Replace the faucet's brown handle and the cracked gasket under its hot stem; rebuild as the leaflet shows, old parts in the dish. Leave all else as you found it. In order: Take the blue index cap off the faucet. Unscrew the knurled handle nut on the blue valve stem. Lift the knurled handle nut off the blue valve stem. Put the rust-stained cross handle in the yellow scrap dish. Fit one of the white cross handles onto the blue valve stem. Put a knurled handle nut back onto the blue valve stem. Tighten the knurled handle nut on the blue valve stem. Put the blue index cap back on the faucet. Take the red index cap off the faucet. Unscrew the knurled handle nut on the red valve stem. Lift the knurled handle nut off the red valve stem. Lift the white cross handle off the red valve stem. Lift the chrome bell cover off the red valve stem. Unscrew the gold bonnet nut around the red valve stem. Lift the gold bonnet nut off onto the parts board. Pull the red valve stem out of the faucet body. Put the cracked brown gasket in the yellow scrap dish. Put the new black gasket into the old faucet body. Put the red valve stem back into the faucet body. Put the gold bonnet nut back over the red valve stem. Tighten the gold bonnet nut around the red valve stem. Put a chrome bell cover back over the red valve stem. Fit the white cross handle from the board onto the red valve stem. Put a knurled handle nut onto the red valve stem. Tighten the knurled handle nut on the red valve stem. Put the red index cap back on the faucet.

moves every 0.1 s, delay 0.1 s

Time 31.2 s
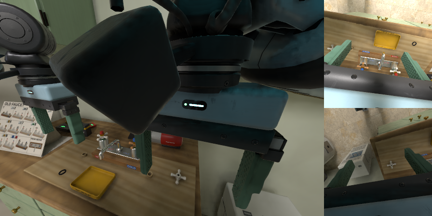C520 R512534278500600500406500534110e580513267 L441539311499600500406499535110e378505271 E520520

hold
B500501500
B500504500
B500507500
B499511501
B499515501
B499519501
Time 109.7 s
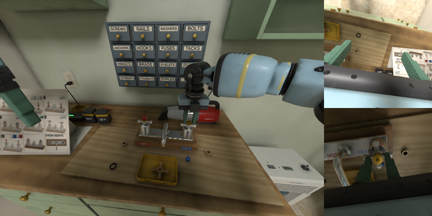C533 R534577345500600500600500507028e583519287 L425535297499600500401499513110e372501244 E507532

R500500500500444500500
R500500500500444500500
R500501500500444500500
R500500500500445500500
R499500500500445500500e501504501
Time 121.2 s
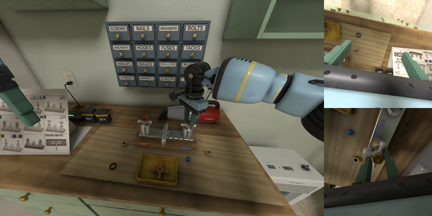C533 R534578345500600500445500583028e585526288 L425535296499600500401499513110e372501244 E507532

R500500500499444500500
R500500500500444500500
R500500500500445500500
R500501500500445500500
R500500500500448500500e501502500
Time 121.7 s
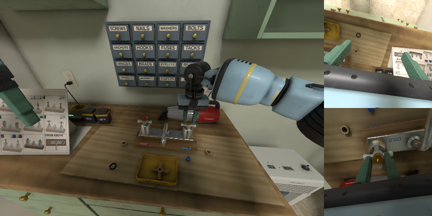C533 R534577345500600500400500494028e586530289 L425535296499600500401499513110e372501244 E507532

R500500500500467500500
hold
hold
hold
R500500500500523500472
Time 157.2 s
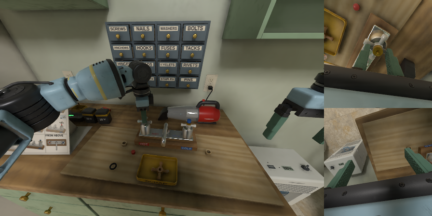C533 R588554300500600500401500513110e635526246 L482579352500600500485500599034e421535308 E507532

L500500500500504500500
hold
L500500500500500500466
hold
hold
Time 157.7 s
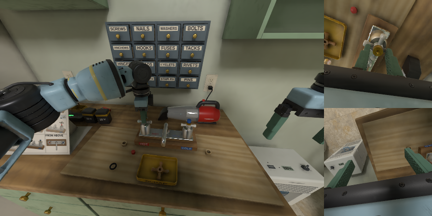C533 R588554300500600500401500513110e635526246 L482579352500600500494500600026e420535308 E507532

hold
hold
hold
L500500500500477500500
L500500500500454500500e500496499
L500500500500446500500
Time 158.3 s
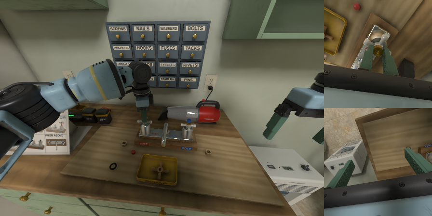C533 R588554300500600500401500513110e635526246 L482579352500600500471500596020e420535309 E507532

L500500500501445500500
L500500500501444500500e498496498
L500500500501445499500
L500500500501445499500
L500500500500445500500e500496499
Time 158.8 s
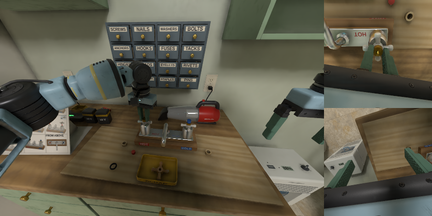C533 R588554300500600500401500513110e635526246 L482579353500600500403500525020e420534308 E507532

L500500500500445500500
L500500500501445500500
L500500500501445499500e499496499
L499500500501445499500
L499500500501445499500e499495499
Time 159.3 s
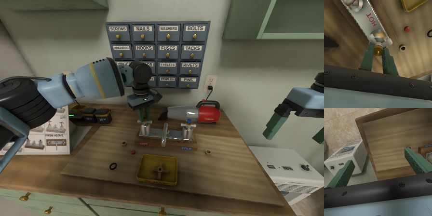C533 R588554300500600500401500513110e635526246 L482579352500600500429500430020e421532308 E507532

L499500500500444500500
L499500500500445500500e501494499
L499500500501452500514
L499500500501491500509
L500499501500532500500
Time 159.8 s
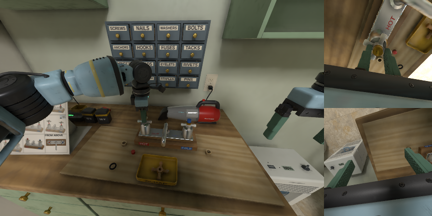C533 R588553300500600500401500513110e635526246 L482579352500600500512500401033e421528307 E507532

L500500500499552500500e501502501
L501500500499556500500
L500500500500555500500
L500502500500555501500
L500499500500556501500e500501500
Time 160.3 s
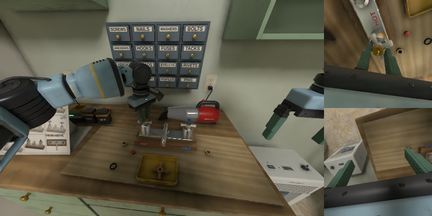C533 R588554300500600500401500513110e635526246 L482579353500600500426501433029e420531308 E507532

L500500500499556501500
L500499500499556500500
L500501500499556500500
L500500500500555500500e499500500
L500500500500556501500
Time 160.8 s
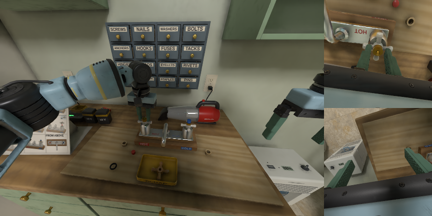C533 R588554300500600500401500513110e635526246 L482579353500600500405500530029e421534308 E507532

L500500500500556501500
L501499500500555500500
L500501500499556500500e500501500
L500500500499556501500
L500500500500556501500
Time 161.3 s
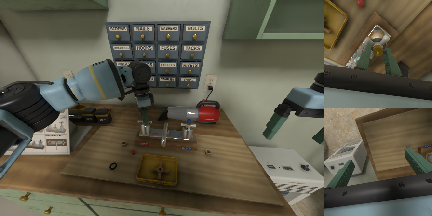C533 R588554300500600500401500513110e635526246 L482579353500600500478500598029e420535308 E507532

L500501500500555500500
L500500500500555500500e499502500
L500500500500555501500
L500500500500556501500
L500500500499556500500e499503500
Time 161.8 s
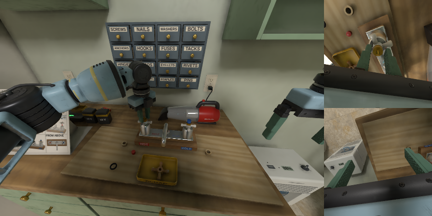C533 R588554300500600500401500513110e636526246 L482579353500600501573500568029e421536309 E507532

L500500500499555500500
L500500500500552500500
L500499500500533500500e500499500
hold
L500500500
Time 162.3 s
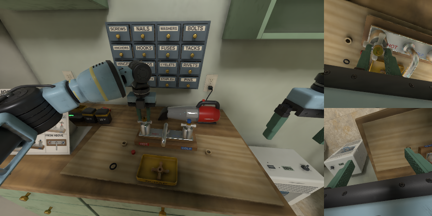C533 R588554300500600500401500513110e635526246 L482579352500600500600500494029e421537309 E507532

L500500500500500500500
hold
hold
L500500500501477500471
L500500500501454500500
L500500500500445500500e500497499
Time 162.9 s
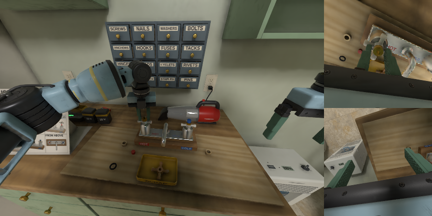C533 R588554300500600500401500513110e635526246 L482579352500600501599500517021e421537309 E507532

L500500500500444500500
L500500500501445500500
L500500500501444499500e498496499
L500500500500444499500
L500500500500445500500
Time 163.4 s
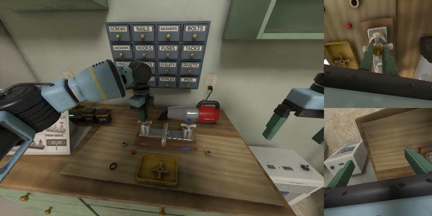C533 R588554300500600499401500513110e635526246 L482579352500600501535499594020e421536309 E507532

L500500500500445500500e500497499
L500500500501444499500
L500500500501444500500
L500500500500445500500e500496499
L500500500500444500500
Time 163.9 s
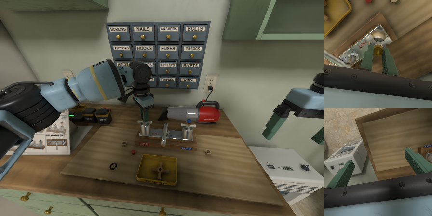C533 R588554300500600500401500513110e635526246 L482579353500600500437500578020e421535309 E507532

L500500500501444499500
L500500500501445499500e499495499
L500501500500444500500
L500501500500444500500
L500501500501445499500e499495499
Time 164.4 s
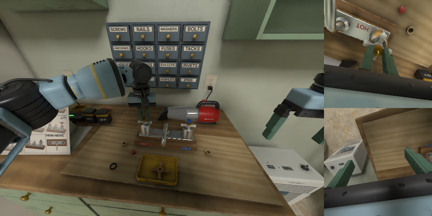C533 R588554300500600500401500513110e635526247 L482579353500600500401500485020e421533308 E507532

L500501500501445499500
L500501500500444499500
L500501500500444499500
L500501500501444500500e500496499
L500501500501444500500
